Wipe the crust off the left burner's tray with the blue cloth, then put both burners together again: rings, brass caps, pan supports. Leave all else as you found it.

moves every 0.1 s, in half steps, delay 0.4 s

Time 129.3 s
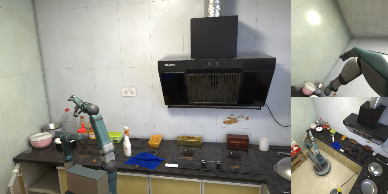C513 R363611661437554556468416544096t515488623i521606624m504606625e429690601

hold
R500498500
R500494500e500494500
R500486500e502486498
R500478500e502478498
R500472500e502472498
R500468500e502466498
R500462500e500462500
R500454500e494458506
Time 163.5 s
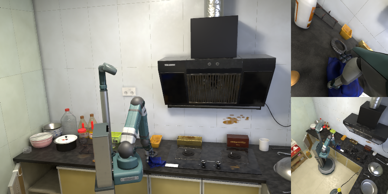C513 R490750732500600500534500594096t514490623i522611620m503609621e475613678

hold
hold
hold
R500468500t500504505i500495505m500495505
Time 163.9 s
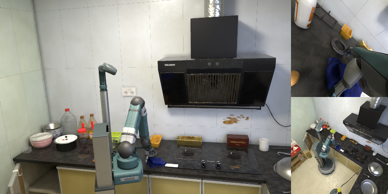C513 R490750732500600500534500594096t515465607i521629607m504630609e475613678

R500434504
R503418528500498500500t500504505m500495505
R509424561498496500500t500502500i500499500m500499500
R513462595498494500500t501507504i499496502m500497501
R516502613500494500500t500501500i500499501m500498501
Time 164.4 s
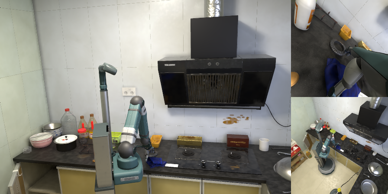C513 R490746732500600500534500594096t515466609i522627609m504629610e475612676

R516524617t500504502i500496503m500497502
R516528611502496500500t500507503i500494503m500496502
R513524591t500498499i500501500m500501500
R509518569502498500500
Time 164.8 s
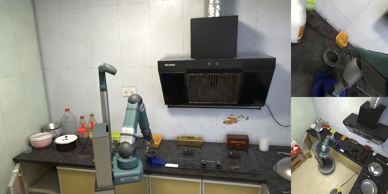C513 R492734747500600499531501595096t515471613i521623612m504625613e472607671

R504510538i500505498
hold
hold
hold
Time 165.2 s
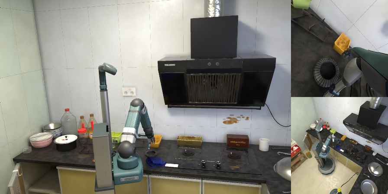C513 R496739768500600499529501596096t515474614i521621614m504623614e474618684

R498522500
R496546500500498500500
R496564498
R496566498
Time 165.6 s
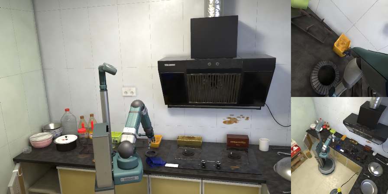C513 R496740772500600500529500596096t515469612i521624613m504624614e475621687

R496556498
R496542500
R498524500
hold
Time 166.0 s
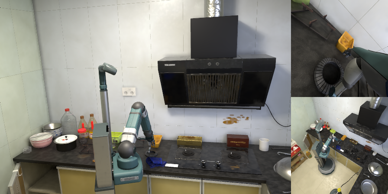C513 R495750771500600499528501596096t515469612i521624613m504624614e475626690

R500500498502500498500
hold
R500498500500500500500
hold
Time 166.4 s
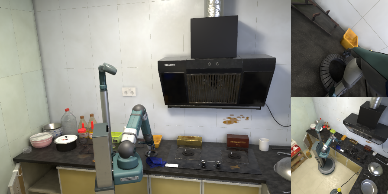C513 R495758771500600500528500596096t515469612i521624613m504624614e476632694

hold
Rt500504503i500493505m500495504
hold
Rt500504503i500493505m500494504
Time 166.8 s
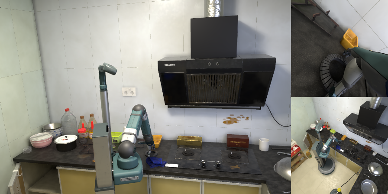C513 R495757771500600500528500596096t515469612i521624613m504624614e476632694

Rt500503501i500493504m500494503
Rt500502501i500493504m500494504
Rt500502501i500494503m500495503
Rt500504502i500499500m500496503
Rt500504503i500501499m500495503
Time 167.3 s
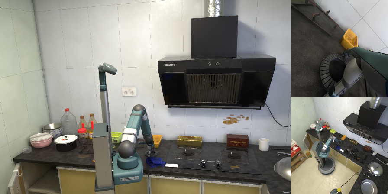C513 R495757771500600500528500596096t515473615i521618617m504619618e476632694

Rt500504503m500495503
Rt500504503m500495503
Rt500501500i500501500m500499500
Rt501509502i500494502m500496500
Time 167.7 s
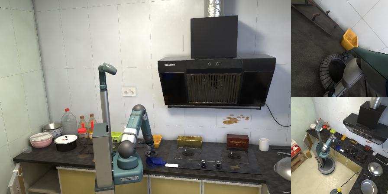C513 R495757771500600500528500596096t515477616i521612621m504613621e476632694

Rt501520505i500487504m500491500
Rt501528506i499482505m500488502
R500496500m500487502
R500468500t499527505i499482505m500486502
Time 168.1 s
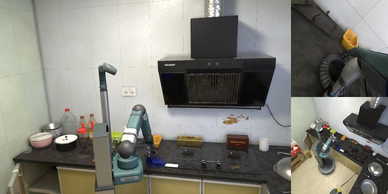C513 R495757771500600500528500596096t515479619i521614620m504611624e476632694

R506436500i500482505
R526410495500504500500m501485502
R555406491500510500500
R589434487500516500500
R615470482500522500500
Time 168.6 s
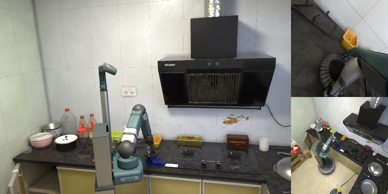C513 R495755771500600500528500596096t516483620i521611621m504610623e476631693

R627492480500522500500
R629498479500522500500
R629500477500522500500
R631502477500522500500t499524504m500484502
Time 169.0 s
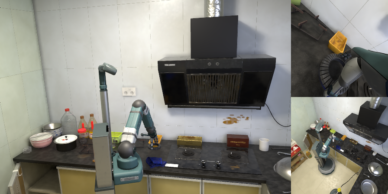C513 R505738770500600500534500594096t515484620i522611621m504611623e478621685

R631508477500520498500
R629510477500518498500
R623512478500518498500
R615514480502518500500
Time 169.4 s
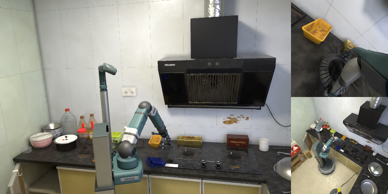C513 R532737766500600500550500587096t515484621i522612620m504611623e489624683

R595512483502514498500
R571508486500508498500
R538502492500504498500t498523503i499480505m500483502
hold
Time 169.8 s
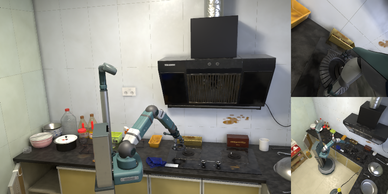C513 R559740762500600500562500579096t516484621i521612620m504611623e501633682

R502498498
hold
R502502500
R507514510500502502500
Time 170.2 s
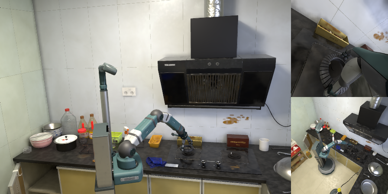C513 R574742759500600500567500574096t516484621i521612620m504611623e508640681

R515526521498502504500
R515536521498502504500t497522503i500479506
R509536514
R504530508500500500500
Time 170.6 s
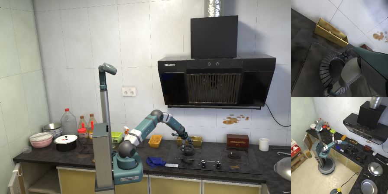C513 R575742759500600500567500574096t516484621i521612620m504611623e508640681

R502522502
R500512500
hold
Rt497521503i499478505m501482503
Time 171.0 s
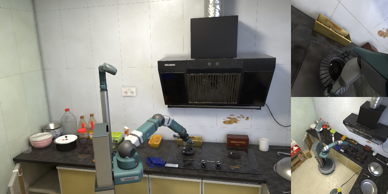C513 R577749763498600499568503573096t515484621i521612620m504611623e511650684

R500498498
hold
hold
hold
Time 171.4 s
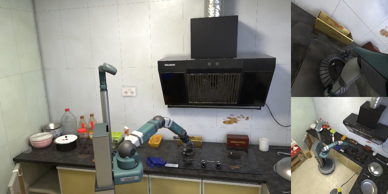C513 R577752763498600499568502573096t515484621i522612620m504612623e511653685

hold
hold
Rt499510502i500489504m500491502
Rt501500500i500500501m500499500
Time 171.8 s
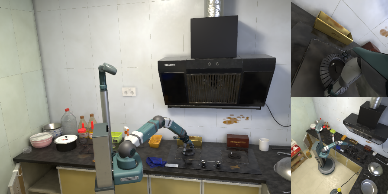C513 R578752763498600499568502573096t515484621i522612620m505612624e511653685

Rt500498499i500502499m500502499
Rt500495497i500503497m500504497
Rt499493496i500512491m500511491
Rt499487491i499514488m500510490
Rt503490493i499508494m500508493
Rt500495496i499500500
Rt500499499
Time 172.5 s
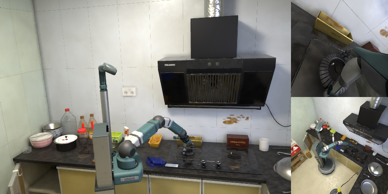C513 R578752763498600499568502573096t515482620i522615619m505614622e511653685

hold
R498482498
R496450498
R476430491500498500500
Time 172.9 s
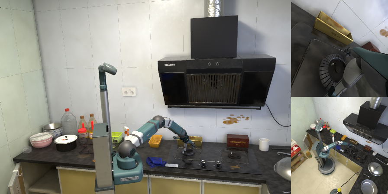C513 R578752763498600499568502573096t516469612i521626611m505624613e511653685

R439432477500496500500m499500500
R408450463500494500500
R388476454498490500500
R380494450498490502500
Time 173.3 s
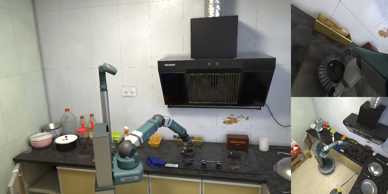C513 R577747763498600499568502573096t515469612i521624612m505625613e510649684

R376500450498488502500
R374500450500488500500
R376502450500486500500
R376502452498486502500
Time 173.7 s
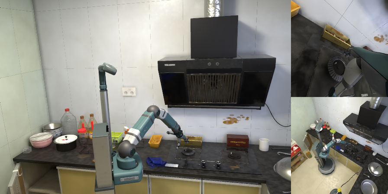C513 R560737756498600499565502576096t515470612i521624612m504625613e501629679

R374502452498484502500
R374500452498482502500
R374500452500480500500
R374500454500480500500
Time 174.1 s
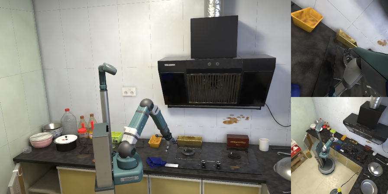C513 R534737745499600500557501582096t515470612i521624612m504625613e490616673

R372502455498478502500
R370502459498474502500
R368500467500470500500
R365500475500468500500
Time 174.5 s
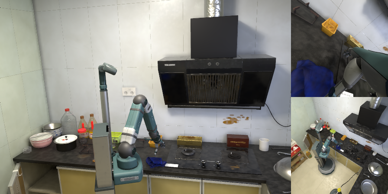C513 R509737734499600499546501589096t515470612i521624612m504625613e479607668

R363502483500464502500
R360502495500462502500
R361500507500462502500
R363500523500464502500
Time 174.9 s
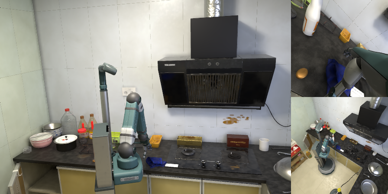C513 R482737725500600499529501596096t515470612i521624612m504625613e468602665

R368502543500466502500
R378504566500470502500
R391504587502476502500
R407504599502484502500
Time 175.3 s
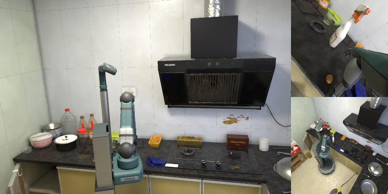C513 R455737723500600499503501600096t515470612i521624612m504625613e457601664

R418504610500488502500
R428504616500492502500
R432504619502492502500
R434504615
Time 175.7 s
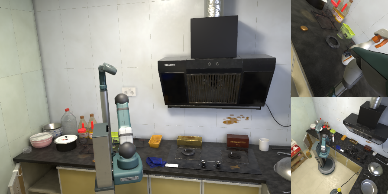C513 R431737736500600499481501598096t515469612i521624612m504625613e447605670

R438506609502494500500
R445504597
R458504578502496500500
R471502553
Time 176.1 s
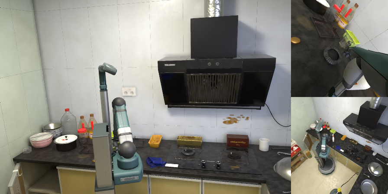C513 R416738760500600499474501597096t515469612i521624612m504625613e441615681

hold
R496500506
hold
R500500500
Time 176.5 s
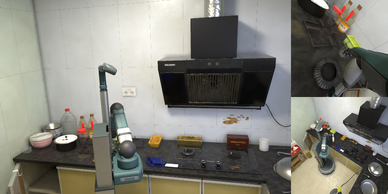C513 R405739780500600499471501596096t515469612i521624612m504625613e436627691

hold
R500502498
R502522498
R502546496
R502564496
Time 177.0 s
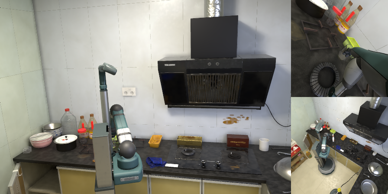C513 R403739783500600499471501596096t515469612i521624612m504625613e435629692

R502568494502500500500
R502558494
R502544494
R500524498
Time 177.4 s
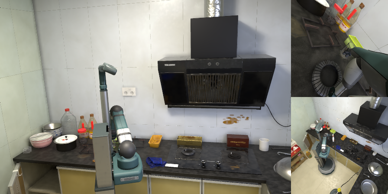C513 R403746782500600499471501596096t515469612i521624612m504625613e435632694

hold
hold
hold
Rt500505503i500494504m500495504
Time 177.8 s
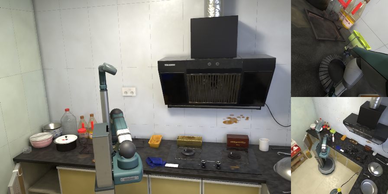C513 R404757781500600500471500596096t515469612i521624612m504625613e433639697

hold
R500500498i500495504m500495504
Ri500496503m500494504
Ri500496504m500495504
Rt500501501i500494504m500494504
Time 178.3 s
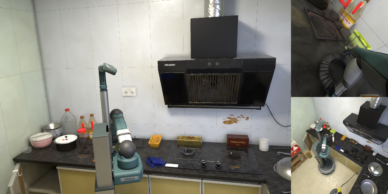C513 R404757781500600500471500596096t515471613i521621614m504623615e433640698

Rt500503502i500493504m500494503
Rt500504502i500491504m500494503
Rt500505503i500497502m500494503
Ri500499500
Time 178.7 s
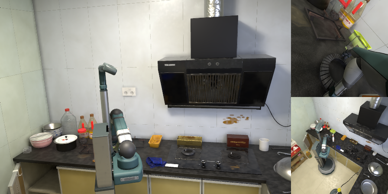C513 R404758781500600500471500596096t515475616i521616619m504616620e433640698

Rt500499500m500495502
Rt500505502i500491503m500498500
Rt500517505i500485505m500495500
Rt500529507i500479505m500492500
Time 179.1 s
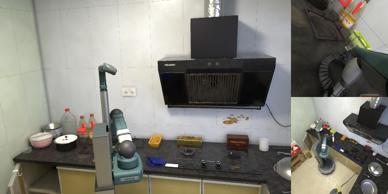C513 R404757781500600501471499596096t515478618i521612622m504609624e433640698

R502488500t500531507i500478505m500491501
R502460500i499477505
R502422500t500529506i499478505
R500394498i499481504m500489501
R500378498
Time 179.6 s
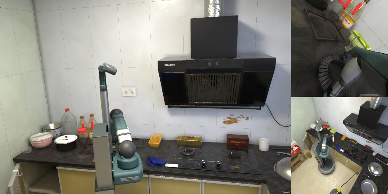C513 R404757781500600501471499596096t515479619i521610623m504607624e433639698

R500376500
R500376500
R500376500
R500376500
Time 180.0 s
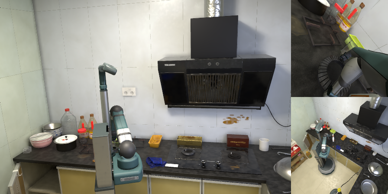C513 R404743781500600501471499596096t515480619i521607624m504608624e435630693

R500376500
R500378498
R502378498
R506378496
